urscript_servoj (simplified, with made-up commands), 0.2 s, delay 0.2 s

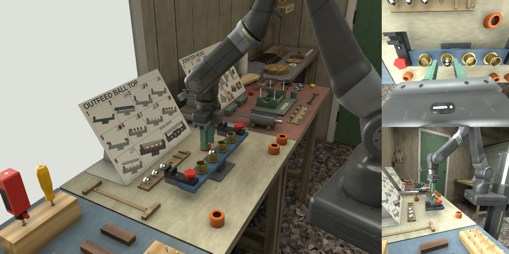R joints -22 41 93 0 45 5, 520 118 127, 0 0 -100, 30 -95 0, 38. Torso joints 502. Base. Camera -100 785 633, 65 -62 -44, -71 -70 -4
servoj([-0.3883, 0.7235, 1.6240, 0.0011, 0.7902, 0.0812])
rq_move(168)
set_torso([0.502])
set_base([0.000, 0.000, 0.0000])

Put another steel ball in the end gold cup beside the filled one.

servoj([-0.4179, 0.8908, 1.3551, 0.0004, 0.8942, -0.2380])
set_base([0.000, 0.000, 0.0001])
